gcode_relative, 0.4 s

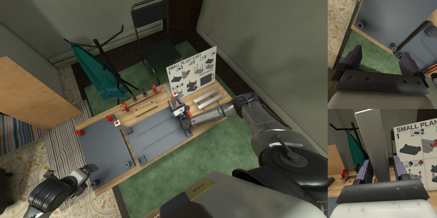R 466 -237 194, 98 1 18, 1 -100 0, 52. L 287 340 265, 8 -2 -100, 47 -88 6, 94. Base. Head -29 69. Camera 209 -27 870, 32 -17 -93, -48 -88 0

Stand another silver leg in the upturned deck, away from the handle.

T1 G91 G1 X-44.5 Y-0.1 Z15.7 A0.1 B0.3 C-0.2 S51.6
